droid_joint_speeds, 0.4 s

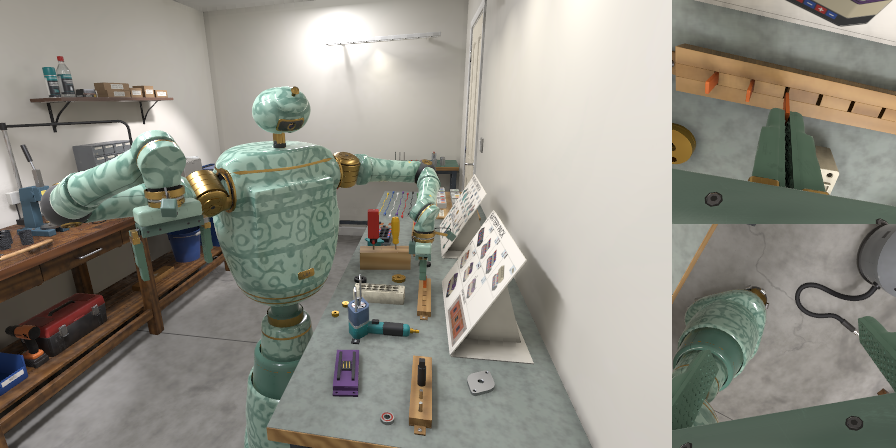R joints 152 85 -121 120 162 -141 91, 328 -413 325, 0 0 -100, 0 -100 0, 110. L joints 75 75 -92 128 99 -90 -60, 340 319 71, 1 -1 -100, 62 -79 2, 2. Torso joints 374. Base. Camera 1080 -610 613, -75 59 -29, 63 78 -4

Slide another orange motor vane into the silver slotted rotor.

[0.00, 0.00, 0.00, 0.00, 0.00, 0.00, 0.00, 0.00, 0.02, 0.02, 0.02, 0.02, 0.04, -0.03, 0.01, 1.00, 0.000, 0.000, 0.000, 0.000]
